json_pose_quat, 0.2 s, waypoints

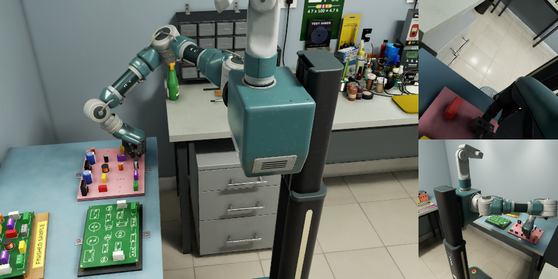R 382 -341 22, 0 0 -100, -100 1 0, 0, tips 15 36 124, 16 58 125, 7 44 72, -10 40 64, -21 39 57. Base. Camera 295 856 885, -12 -82 -56, -99 14 0
{"arm": {"position": [0.382, -0.341, 0.022], "rotation": [0.001, 0.705, -0.710, 0.001], "gripper": 0.000, "thumb": [0.015, 0.036, 0.124], "index": [0.016, 0.058, 0.125], "middle": [0.007, 0.044, 0.072], "ring": [-0.010, 0.040, 0.064], "little": [-0.021, 0.039, 0.057]}, "base": [0.000, 0.000, 0.000]}

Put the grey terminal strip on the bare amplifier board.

{"arm": {"position": [0.383, -0.339, 0.040], "rotation": [0.001, 0.703, -0.711, 0.001], "thumb": [0.017, 0.051, 0.118], "index": [0.019, 0.042, 0.119], "middle": [0.007, 0.044, 0.069], "ring": [-0.010, 0.040, 0.061], "little": [-0.020, 0.040, 0.056]}}
